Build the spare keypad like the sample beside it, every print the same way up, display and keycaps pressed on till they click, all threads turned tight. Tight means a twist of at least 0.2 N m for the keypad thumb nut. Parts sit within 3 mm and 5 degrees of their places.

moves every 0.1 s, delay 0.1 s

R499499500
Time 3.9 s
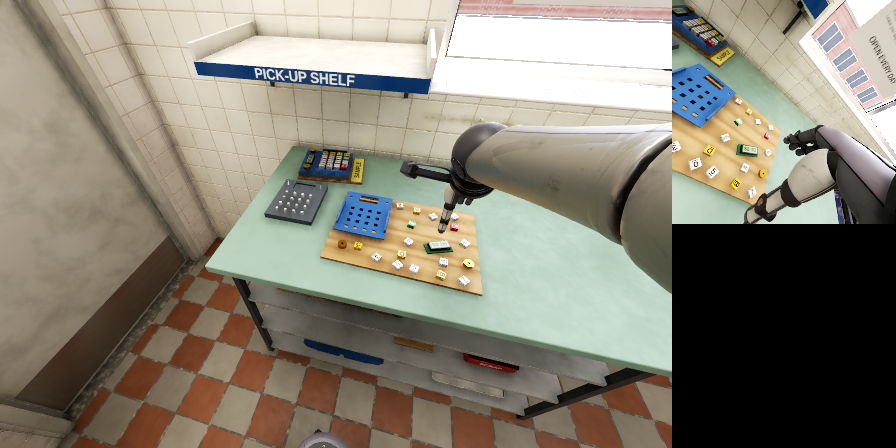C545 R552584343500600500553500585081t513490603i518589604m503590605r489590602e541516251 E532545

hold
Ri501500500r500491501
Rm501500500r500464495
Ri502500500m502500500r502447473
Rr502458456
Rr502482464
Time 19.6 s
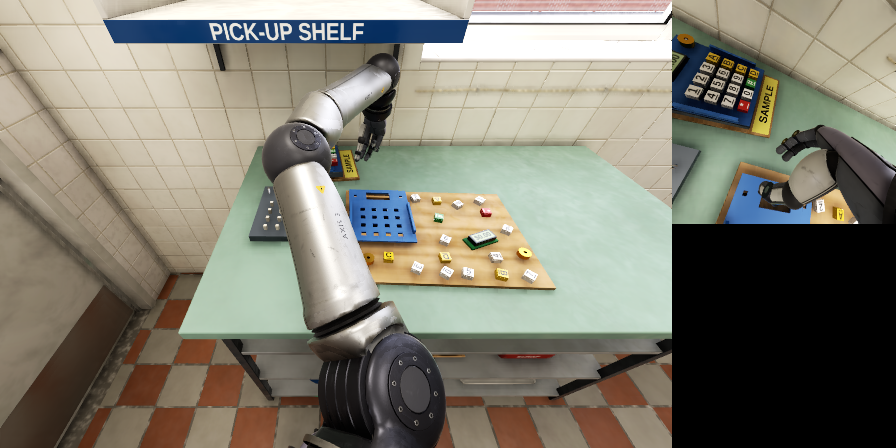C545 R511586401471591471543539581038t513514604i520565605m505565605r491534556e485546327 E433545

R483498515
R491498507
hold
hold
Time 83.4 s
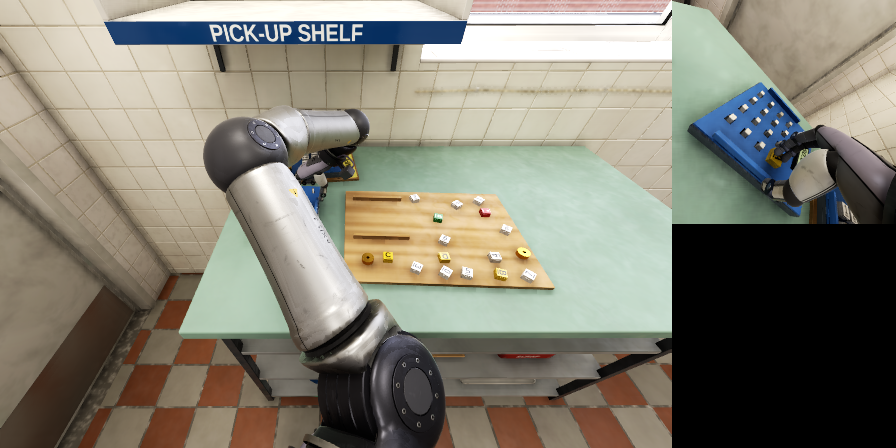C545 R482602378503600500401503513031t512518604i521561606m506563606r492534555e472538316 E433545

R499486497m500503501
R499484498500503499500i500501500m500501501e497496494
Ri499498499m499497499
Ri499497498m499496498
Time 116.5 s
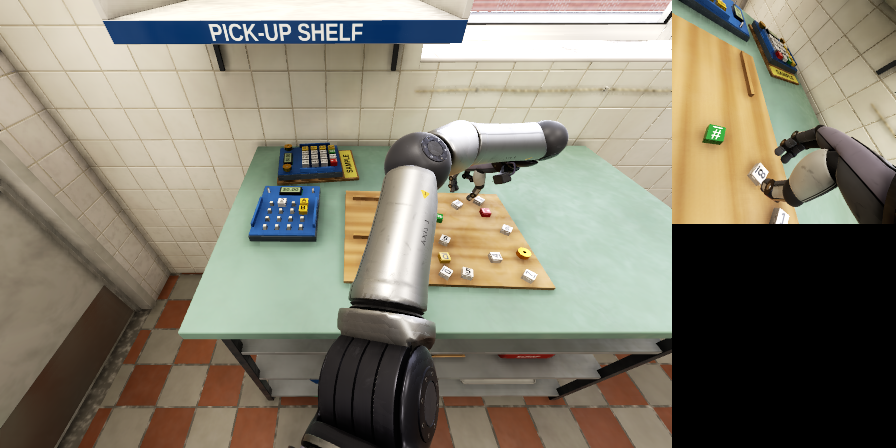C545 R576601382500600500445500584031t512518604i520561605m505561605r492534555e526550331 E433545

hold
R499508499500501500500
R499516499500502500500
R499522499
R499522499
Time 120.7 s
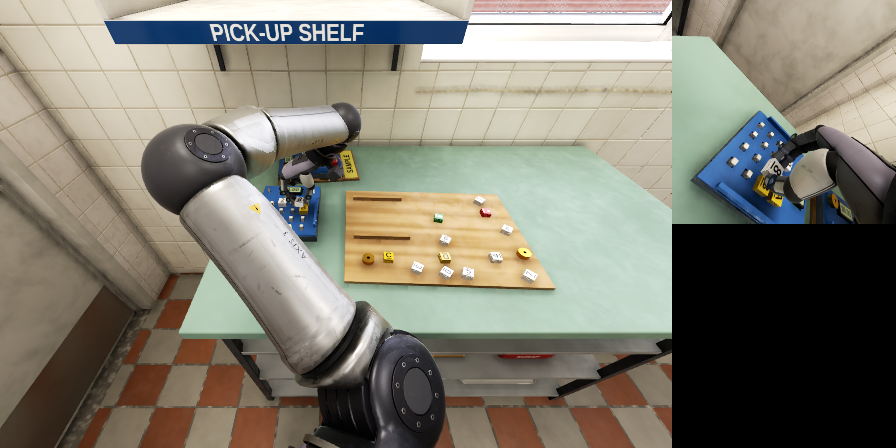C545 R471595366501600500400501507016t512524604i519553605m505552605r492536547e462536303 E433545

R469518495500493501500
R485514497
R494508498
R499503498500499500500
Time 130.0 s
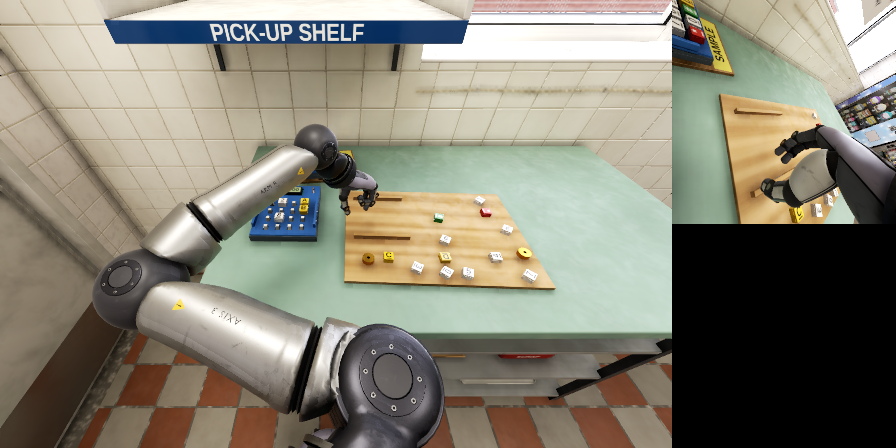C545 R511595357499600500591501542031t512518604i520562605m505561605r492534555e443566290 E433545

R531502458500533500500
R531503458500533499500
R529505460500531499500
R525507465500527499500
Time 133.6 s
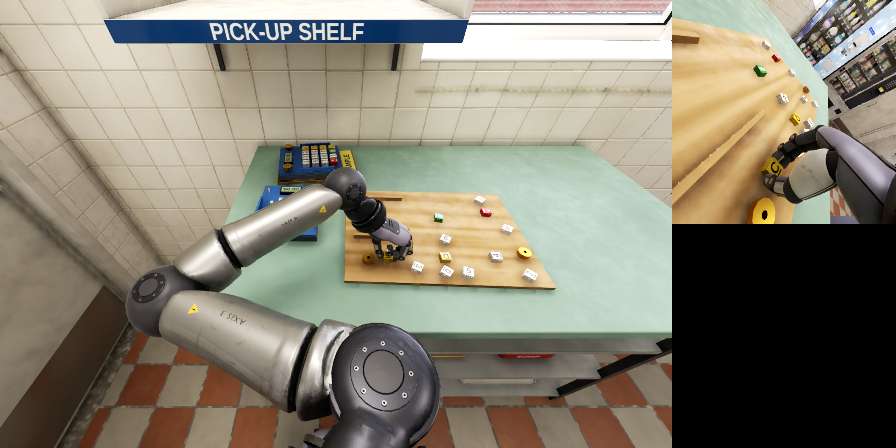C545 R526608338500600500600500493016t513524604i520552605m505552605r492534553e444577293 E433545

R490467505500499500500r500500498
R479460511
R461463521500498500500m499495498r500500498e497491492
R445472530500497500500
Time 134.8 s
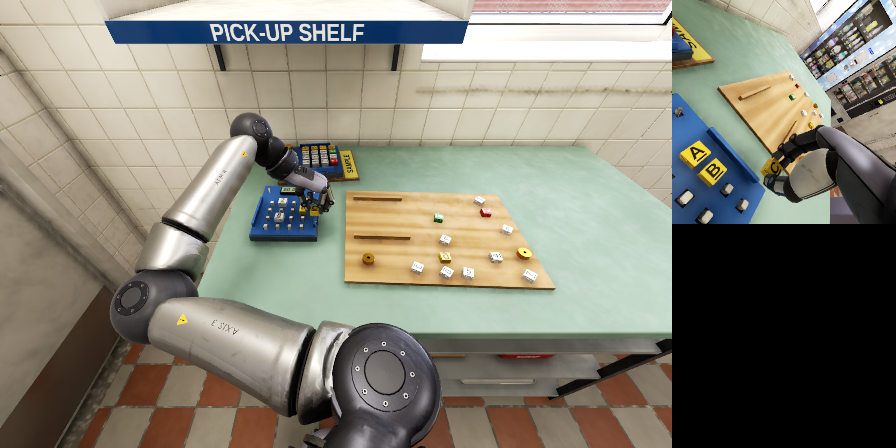C545 R484595361501600500600499500016t513524604i520552605m505552605r492535548e443574290 E433545

R488514506
hold
hold
hold
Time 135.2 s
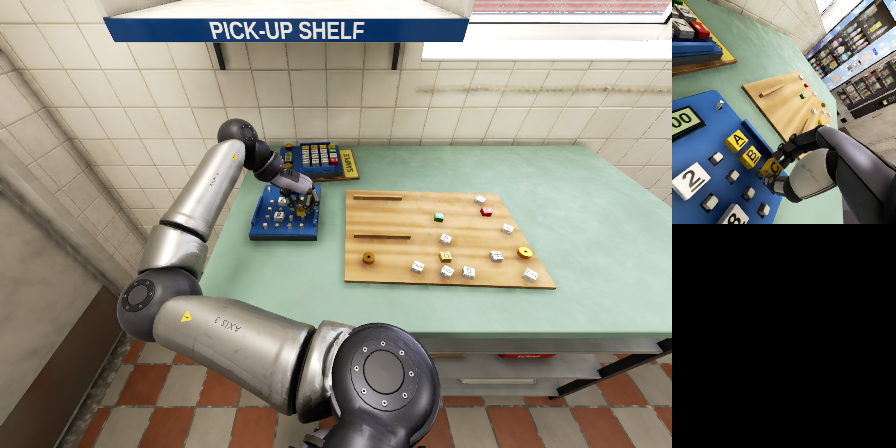C545 R478599364500600500600500501016t513524604i520552605m505552605r492536547e443576291 E433545

hold
R501502498500502500500
R502504498500504500500
R502506498500504500500
R501507499500503500500
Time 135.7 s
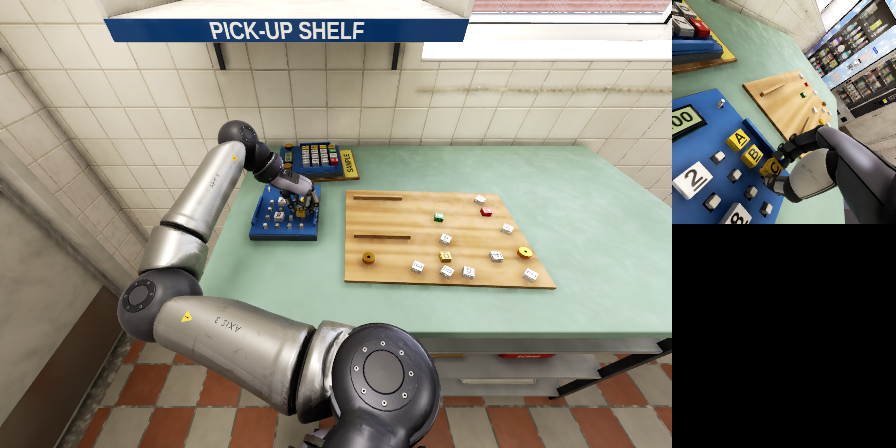C545 R478600364500600500600500499016t513524604i520552605m505552605r492536547e443576291 E433545

R501507499
R500507499
Rt500510497r500501500
hold
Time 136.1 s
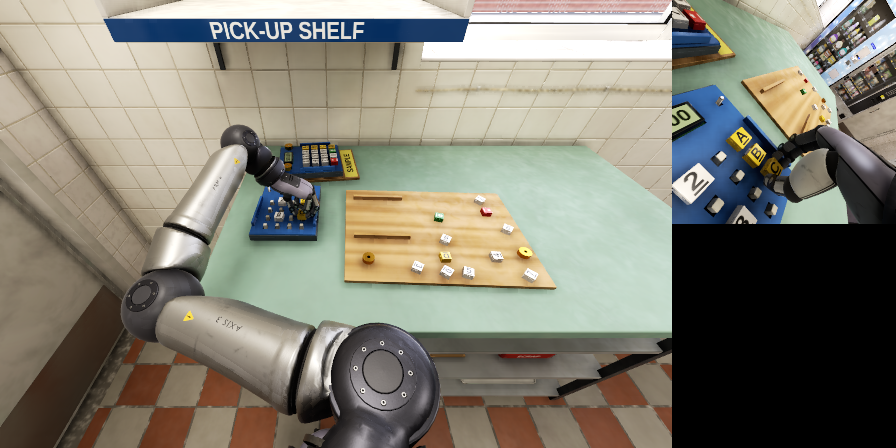C545 R478603364500600500600500497016t513524604i520552605m505552605r492536547e443577291 E433545

hold
hold
R500500499t500507498i499496499m500496498
Rt500503500i500499500m500499500
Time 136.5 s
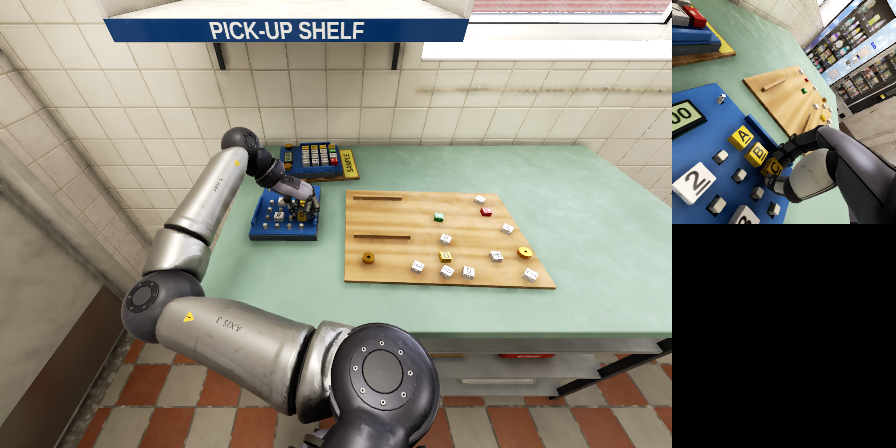C545 R478603364500600500600500497016t512524604i520552605m505552605r492537547e443578291 E433545

Rt500499500i500501500m500501500
R500499499t500498500i500502500m500502500
R500498499t500497500i500503500m500503500
R500497499t500496500i500504500m500504500
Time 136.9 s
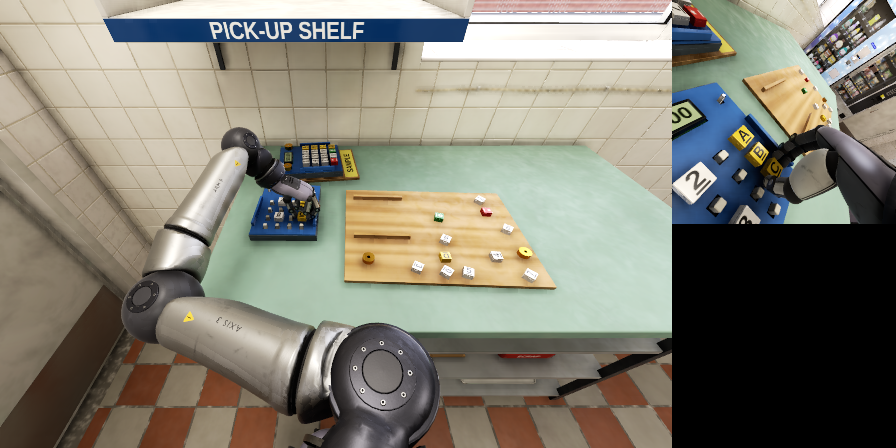C545 R478603364500600500600500497020t512521604i520555605m505555605r492537547e443578291 E433545

R501494499t500496500i500506500m500507500r500498504
R501491499r500497505
R501488499t501499500r500498506e501499502
R500487499t501499500r500499505e501497503
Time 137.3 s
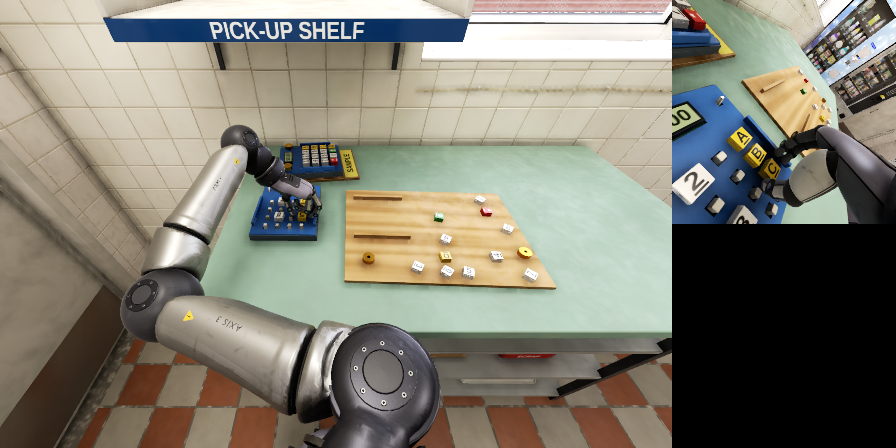C545 R478602364500600500600500497030t512518604i520560605m505561605r492534551e443577291 E433545

R500489499
hold
hold
hold
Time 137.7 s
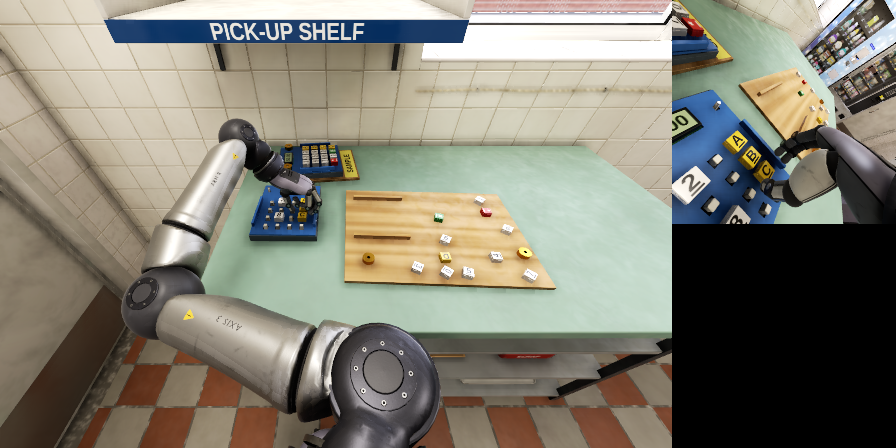C545 R478599364500600500600500497031t513518604i520561605m505561605r492533555e443576292 E433545

hold
R490500499500502502500
R481502500500504504500
R481505500
R488507500
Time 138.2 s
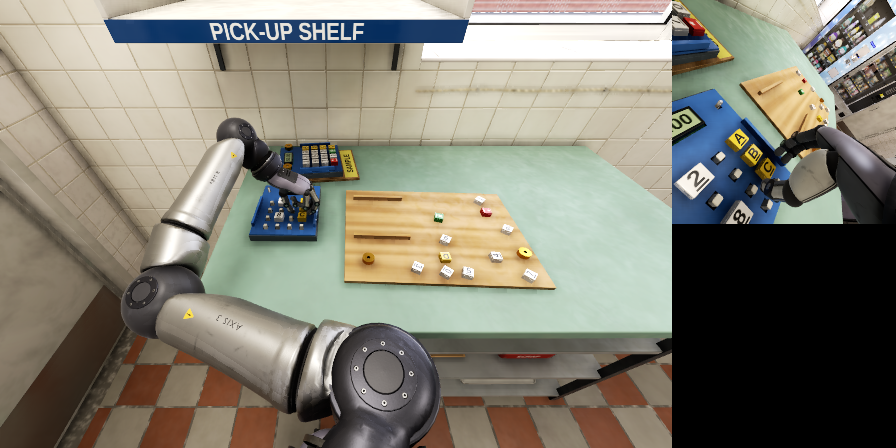C545 R475600364499600500600501496031t513518604i520561605m505561605r492533555e443576292 E433545

R495507500
R498506499
R499503499500497501500
R500502498500494501500
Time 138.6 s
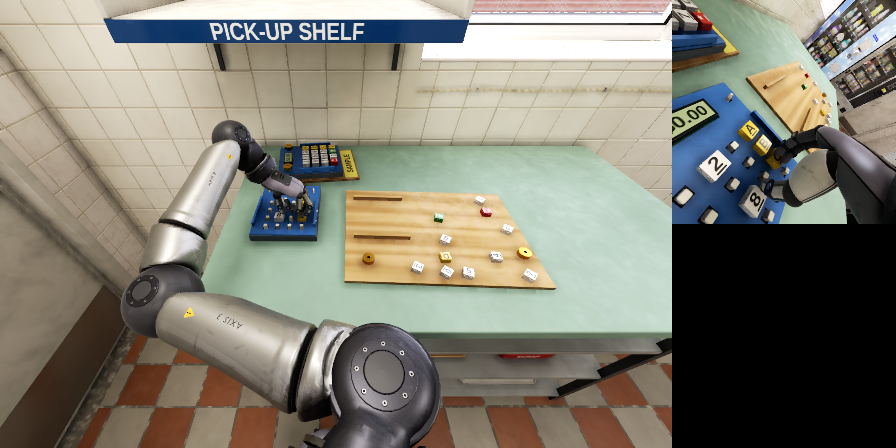C545 R472602365497600500600503494031t513517604i520561605m505561605r492533555e443576292 E433545

R500503498500493501500
R500504498i500501500
R499507499m501500500
R499510499
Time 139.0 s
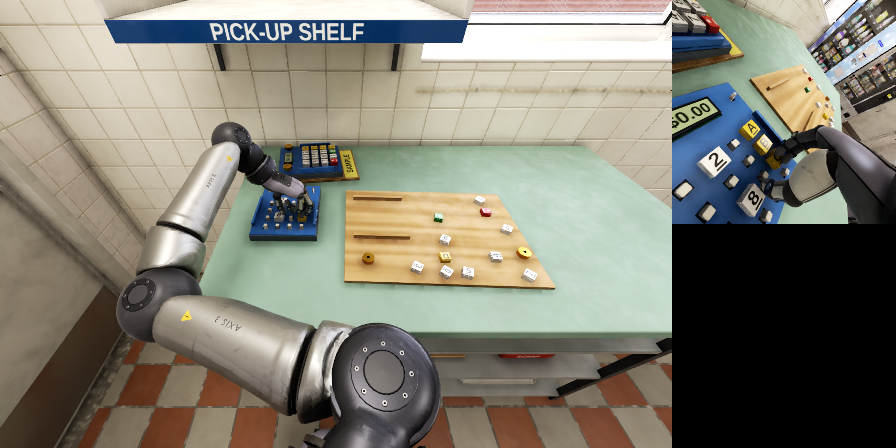C545 R472602365496600500600504499031t513517604i520561605m505561605r492533555e443576291 E433545

R499515499e500511499
R499518499
R499519500499500501500m500501501
R498518500i499502502m500502502
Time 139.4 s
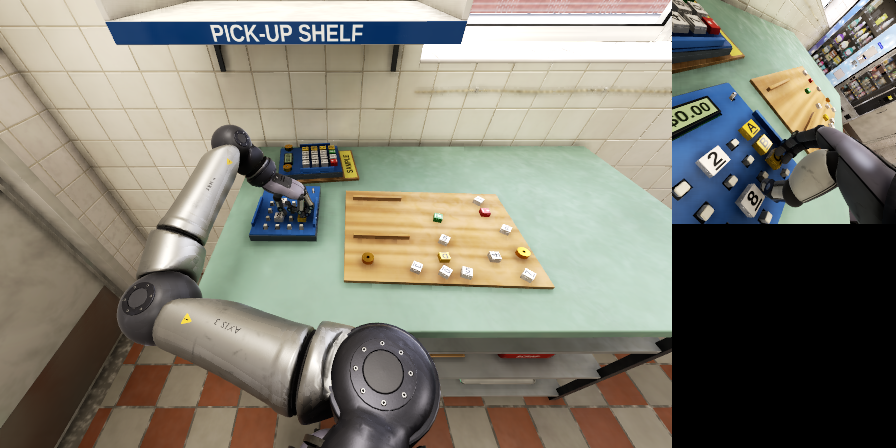C545 R472603365497600501600503500030t513517604i520560604m506560604r492533555e442577291 E433545

hold
Ri499504503m500504503
Ri499505502m500505503
Ri499506502
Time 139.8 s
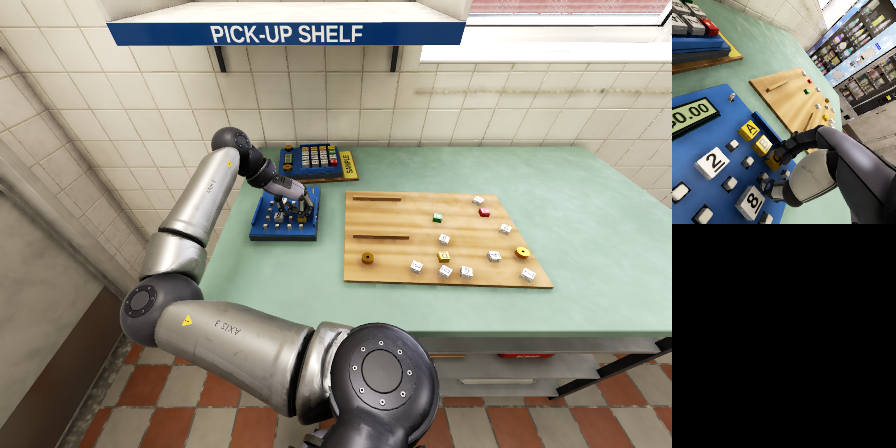C544 R473603366499600502600501500029t513517604i520559605m505559604r492533555e442578292 E433545

R497517500i499506502m500506503
R497511500i499506502m500506503
R497505500497499503500i499507502m500507503
R498503498497492503500
R499503497498485502500
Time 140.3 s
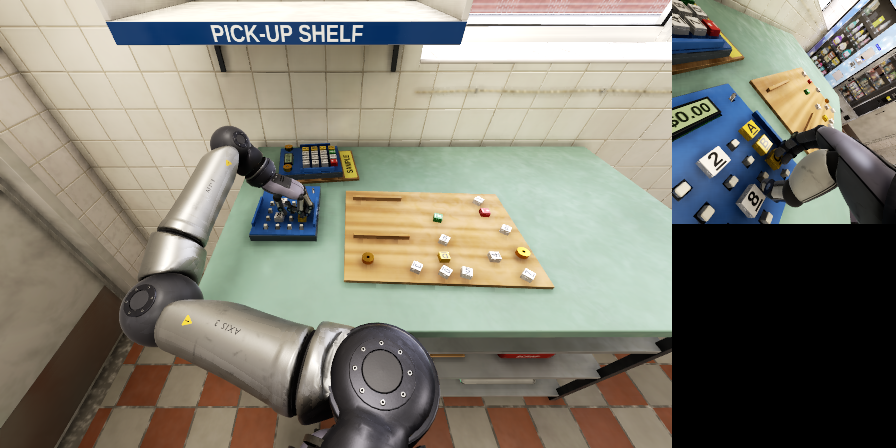C545 R472602365498600502600502500030t513517604i520560606m505560605r492533555e443578291 E433545

R500504496499482502500m501505502
R501502496499483501500
R501494497499488501500m501504501e497497491
R501486498i500501500e498493497
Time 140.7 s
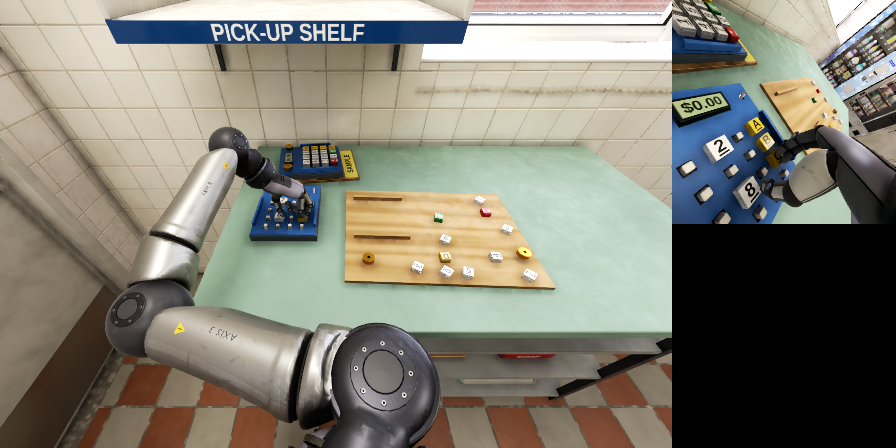C545 R472602364497600500599503516033t513517604i519564606m505562606r492533555e442577287 E433545

R501485499e500494500
R501487498i501497499m500498499
Ri501496499m499496498
hold
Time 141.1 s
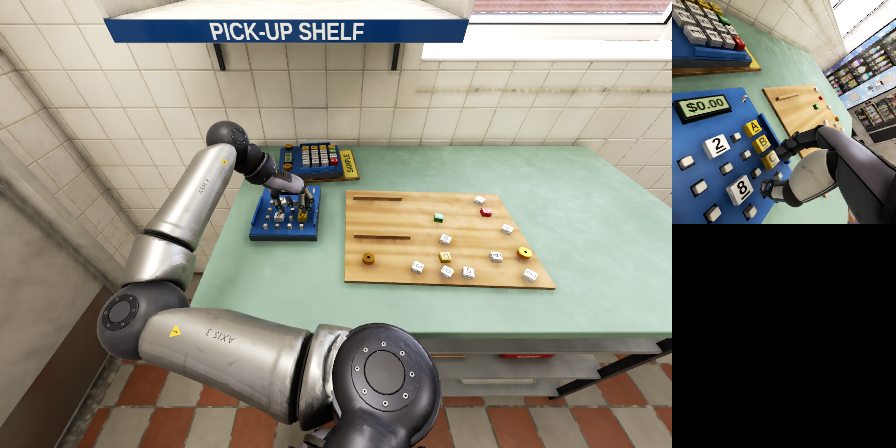C545 R472598363497600499598504522034t513517604i520563606m506564606r492533555e441575286 E433545

hold
Rm500499500
R501499499
R506495497
R514490495
R529489490500502500500
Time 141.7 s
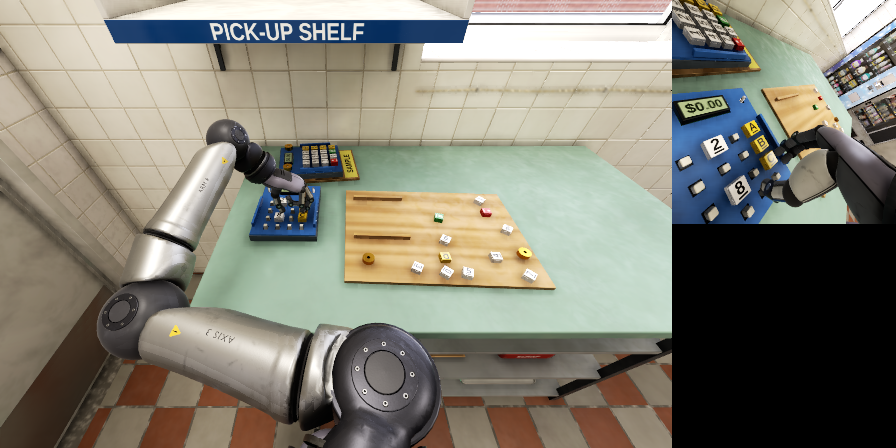C545 R473597363496600499598504522031t513517604i520561606m505561605r492533555e441574286 E433545

R544490485500503500500e500496500
R559494480500504499500e501498503
R570496477501505499500e502499507
R576498475501506499500e504499513
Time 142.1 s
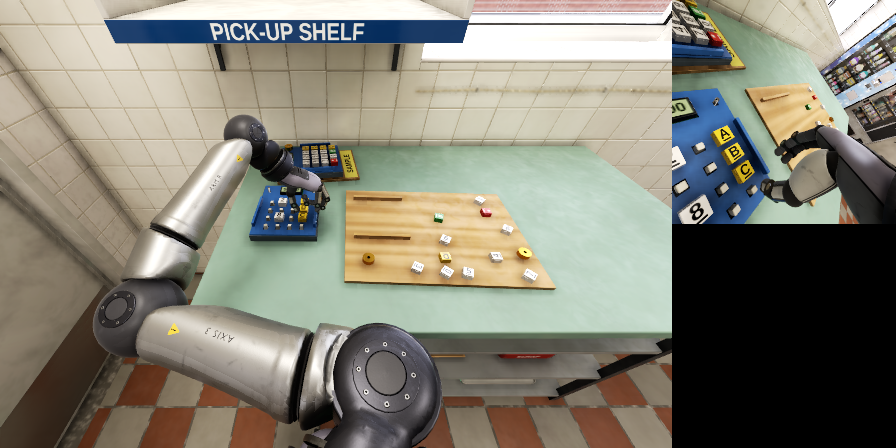C545 R484595360496600499598504520031t513517604i520561606m505561605r492533555e441573286 E433545

R580499474501506499500e506497519
R581500473500506498500e509494525
R581499473500506498500e512489530
R581499472500506498500e516486535
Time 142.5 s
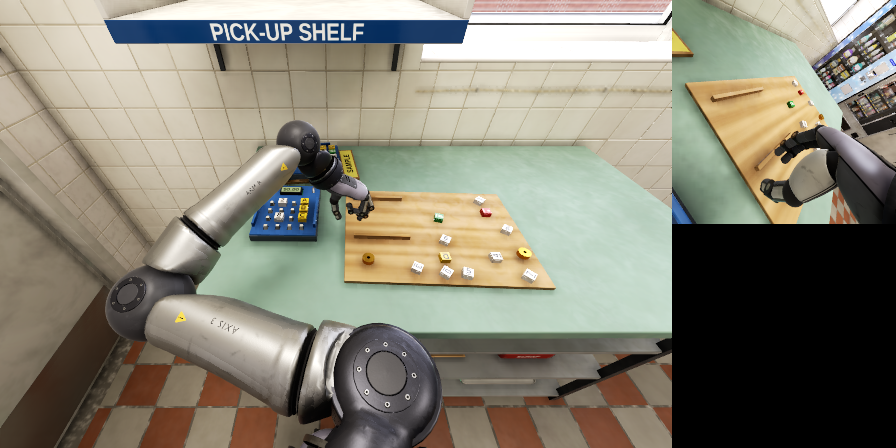C545 R508595353497600500599503514031t513517604i520561606m505561605r492533555e443572291 E433545

R580500472500506498500e522482540
R580501473500506498500e528479544
R578502474500506498500e534478546
R571505476500506498500e535481543
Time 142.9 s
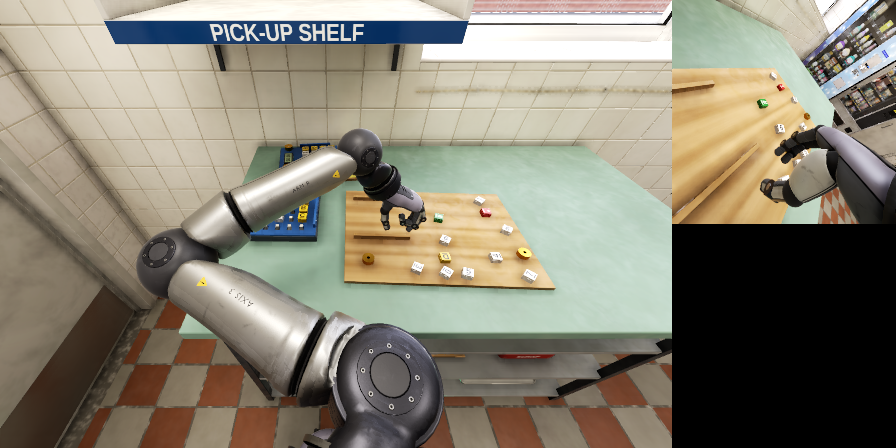C545 R533595345498600500600502507031t513517604i520561606m505561605r492533555e449567302 E433545

R560509479e534485537
R542513485500503499500
R526516490500502499500
R512513494
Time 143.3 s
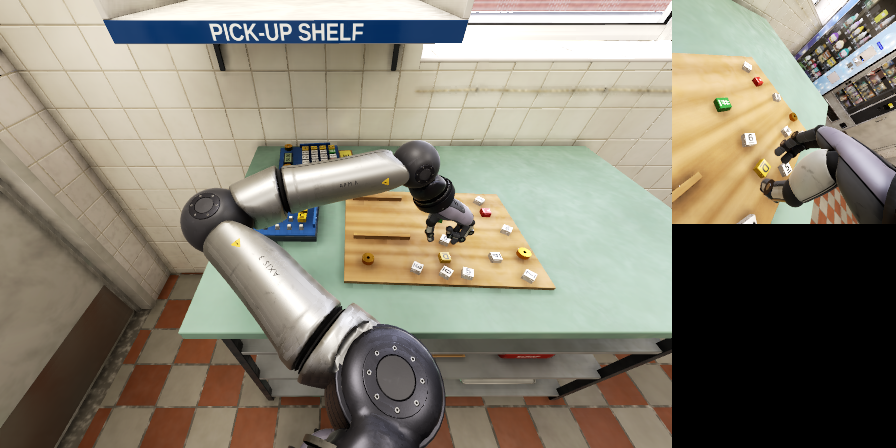C545 R553597339499600500600501502031t513517604i520561606m505561605r492533555e458561315 E433545

R505508497
hold
hold
hold
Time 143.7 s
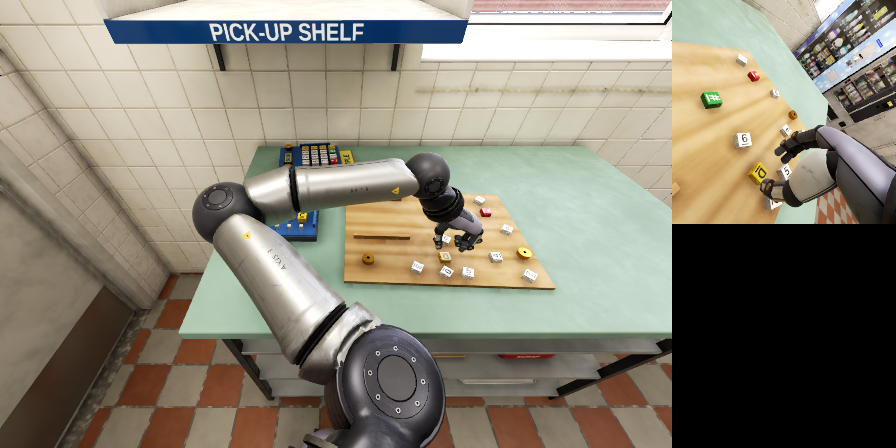C545 R556601338500600500600500501031t513517604i520561606m505561605r492533555e461561317 E433545

hold
hold
hold
R499499500
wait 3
R499508499
R499516499
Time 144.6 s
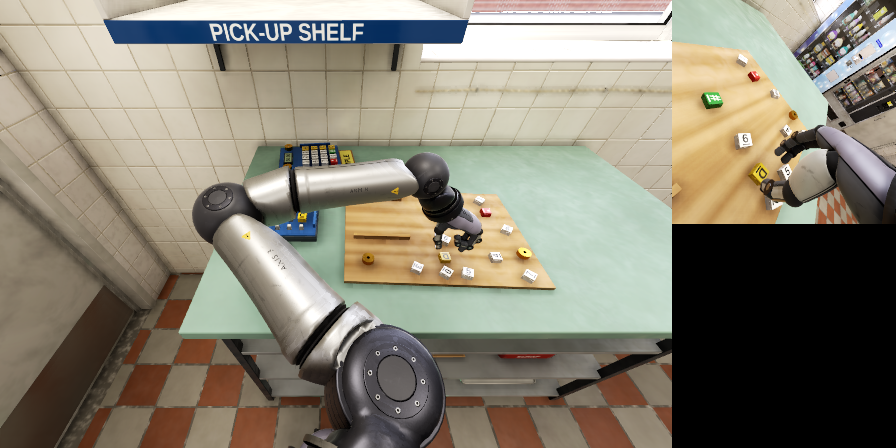C545 R556601338500600500600500501031t513517604i520561606m505561605r492533555e460561317 E433545

R499522499500499500500
R500522499
R500516499
R500509499
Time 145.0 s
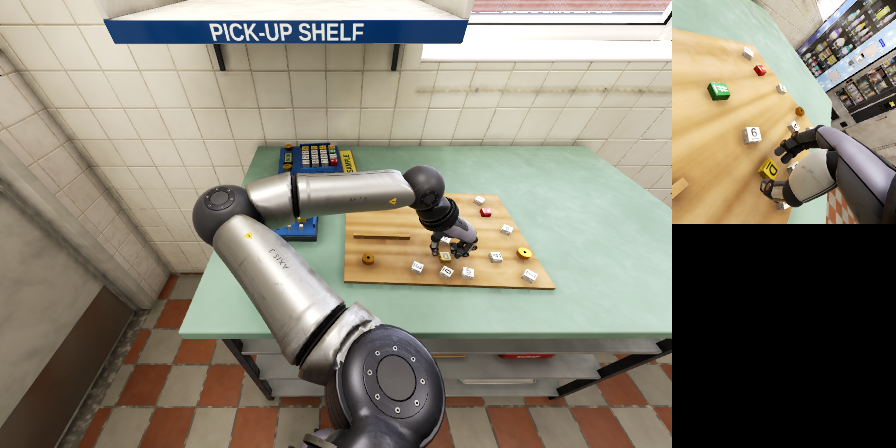C545 R556607338500600500600500502031t513517604i520561606m505561605r492533555e460562316 E433545

hold
hold
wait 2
Rt500504500i500494500m500495500
hold
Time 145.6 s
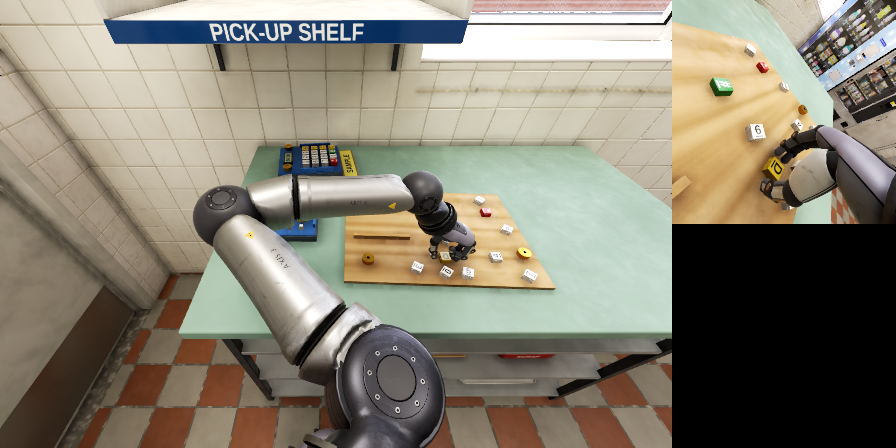C545 R556609338500600500600500502031t513517604i520561606m505561605r492533555e460562317 E433545

Rt500504500i500494500m500495500
Rt500504500i500495500m500495500
Rt500504500
Rt500504500
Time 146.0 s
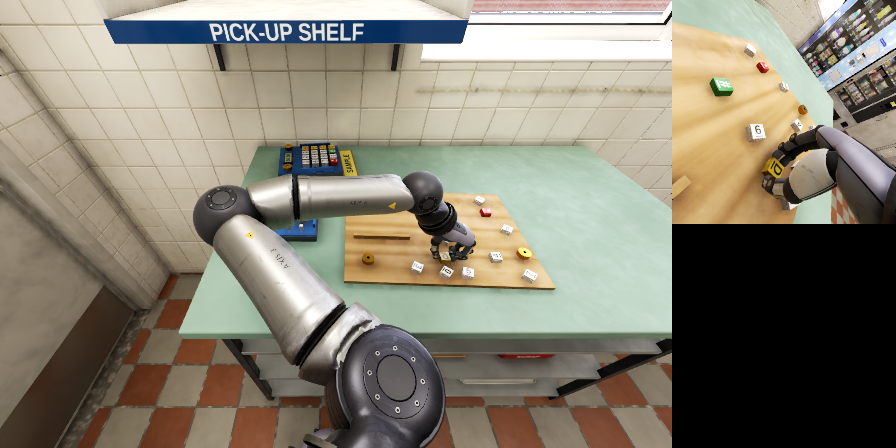C545 R556609338500600500600500502019t513522604i520553606m505554605r492533555e460562317 E433545

Rt500501499i500498499
Rt500505499i499496499m500497499r500500499
Rt501510497i499494498m500495498r500500498
Rt501511497r500500497
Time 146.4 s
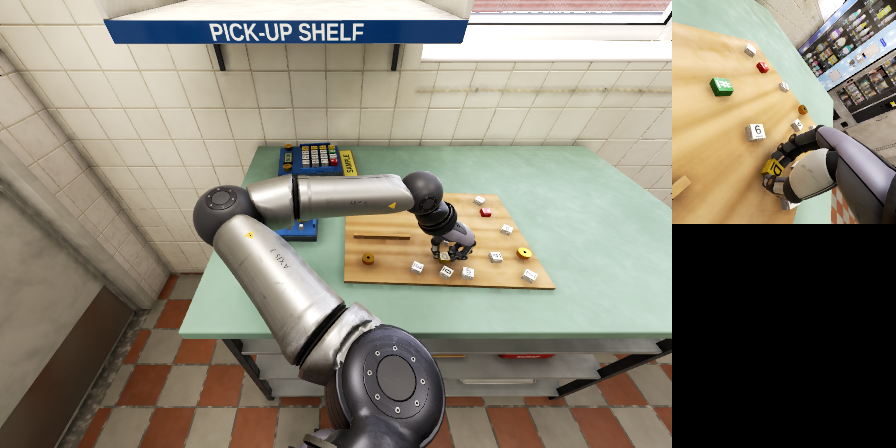C545 R556609338500600500600500502017t513523604i520552605m505553605r492533555e460562317 E433545

R500494499t501511497i499494498m500495498
R500485500500499500500r500500498
R498476503500492500500r500500498e500489497
R496469509500481500500r500500498e500478493
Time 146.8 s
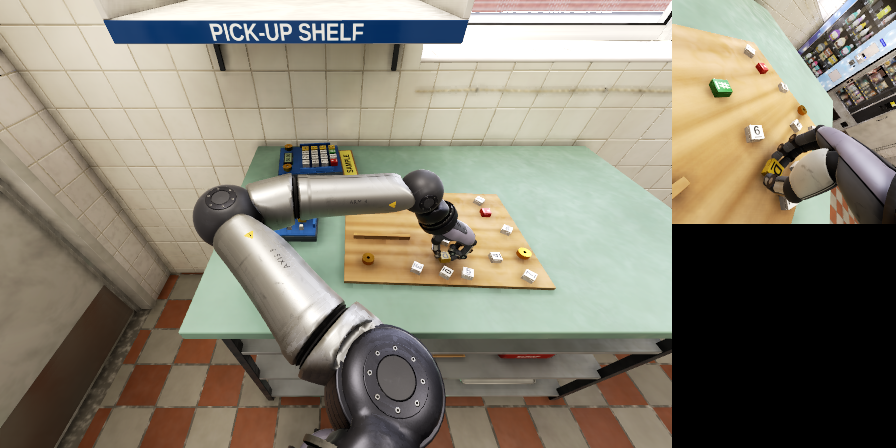C545 R556607338500600500600500502016t513524604i520552605m505553605r492534552e460562317 E433545

R490468516500469500500e499468487
R481470523500460500500r500500498e498460480
R473476527500454500500e497458475
R465482529501451500500e498458472
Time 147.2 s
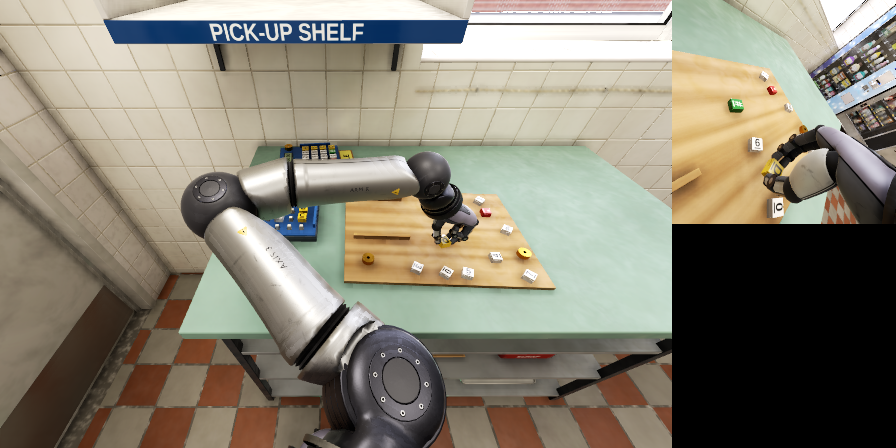C545 R552597344500600500594500534016t513524604i520552605m506553605r492534549e460550311 E433545

R461489528501450500500r500501499e501461472
R458494527501450500500e504463474
R457497525500450500500e507467478
R456498524500450499500e510470482
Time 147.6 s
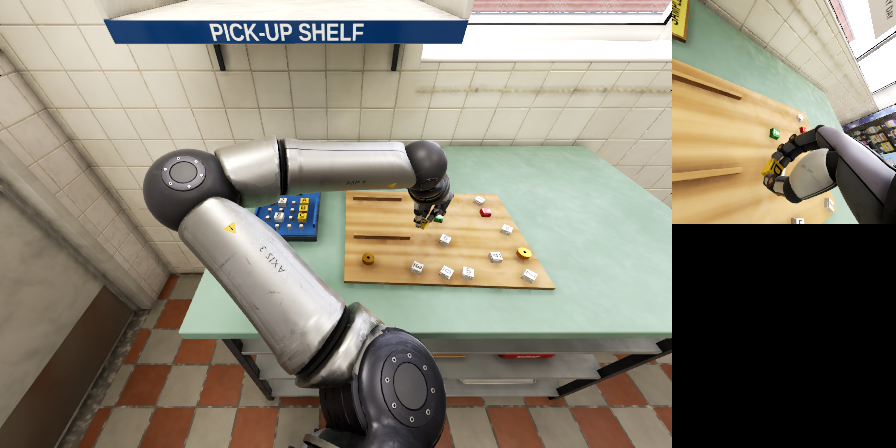C545 R540594352500600500564501577016t513524604i520552605m506553605r492534548e460539303 E433545

R455498521501450499500r500501499e512474486
R453498518501450500500e513476489
R452499515501450500500e514479492
R451499512501450500500e515481494
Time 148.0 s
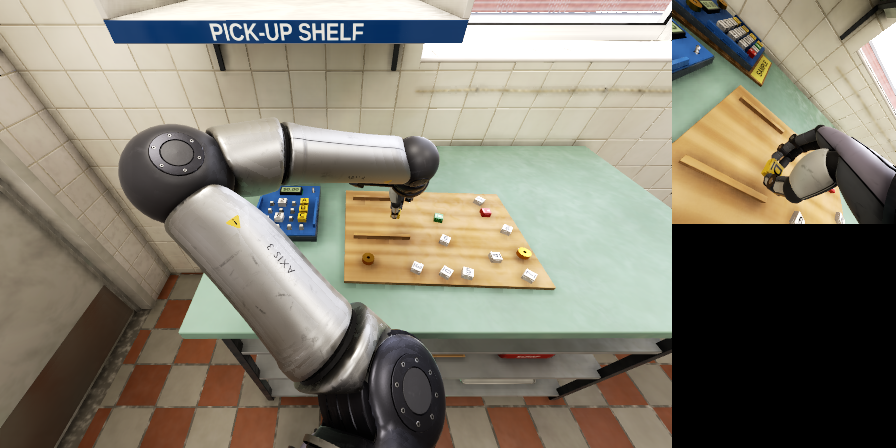C545 R528594358500600500523500597016t513524604i520552605m506553605r492535547e463533300 E433545

R450499509500450500500e514483495
R449499506500449500500e514486497
R449499503500450500500e513488498
R449499500500450501500e511490499
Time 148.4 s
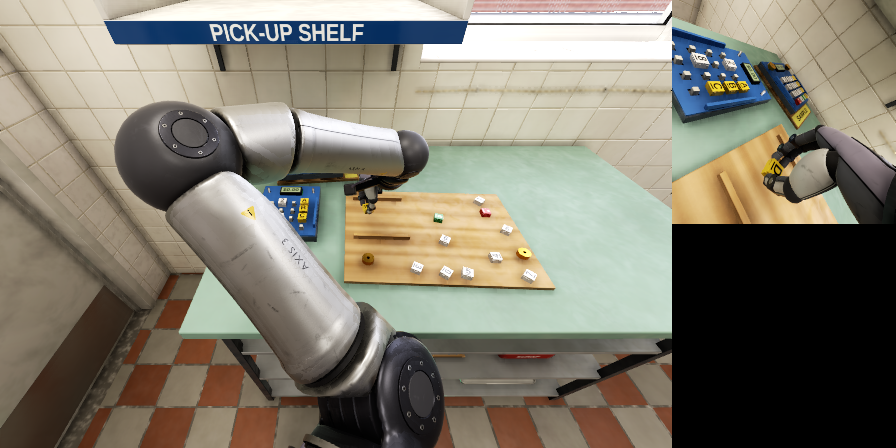C545 R513594362501600500470501595016t513524604i520552605m506553605r492535547e467528298 E433545

R448499498500450501500e510492500
R448499495500450501500e508494501
R449500493500450501500e506497502
R450501491500450501500e504499503
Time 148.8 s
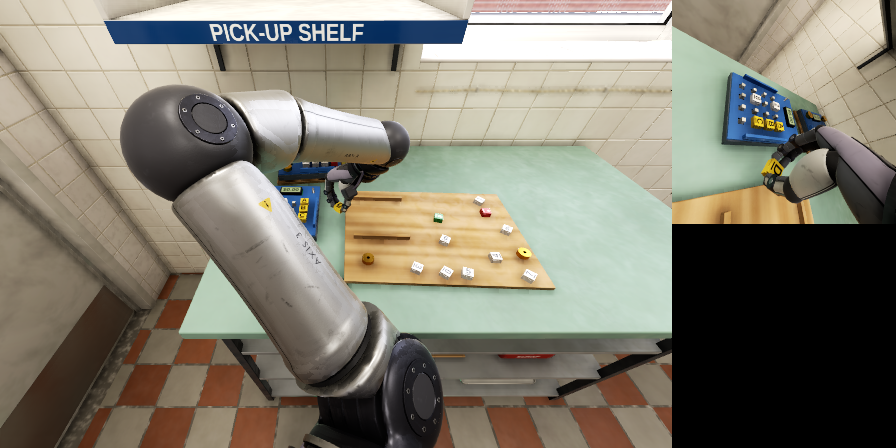C545 R497594362501600500425501567016t513524604i520552605m506553605r492535547e470525297 E433545

R454504490500453501500e502501504
R459507489500457500500e501503506
R469511491500465500500e499505507
R479516493500476500500
